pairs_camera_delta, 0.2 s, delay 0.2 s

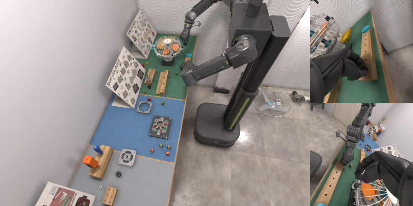R 252 -484 1404, 8 60 80, -48 72 -50, 8, tips 12 27 105, 20 47 106, 6 47 105, -9 36 47, -18 35 43. L 261 -271 1491, 7 52 85, 20 83 -52, 7, tips 12 -29 105, 20 -49 106, 4 -47 105, -8 -34 51, -18 -33 46. Base. Camera 1127, -9 -57 -82

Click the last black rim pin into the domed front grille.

R: position x=-18 y=-11 z=-7 grip=-8 thumb thumb_x=+3 thumb_y=+17 thumb_z=-6 index index_x=-2 index_y=-10 index_z=-4 middle middle_x=-1 middle_y=-7 middle_z=-3 ring ring_x=+0 ring_y=-1 ring_z=+0 little little_x=+0 little_y=+0 little_z=+0 | L: position x=-1 y=-6 z=-7 rotation rx=+0.1 ry=+0.0 rz=+0.0 grip=-7 thumb thumb_x=+2 thumb_y=-17 thumb_z=-7 index index_x=-2 index_y=+8 index_z=-3 middle middle_x=+0 middle_y=+7 middle_z=-3 ring ring_x=+0 ring_y=-1 ring_z=-3 little little_x=+0 little_y=-1 little_z=-3 | base forward=+0 left=+0 turn_left=+0.0
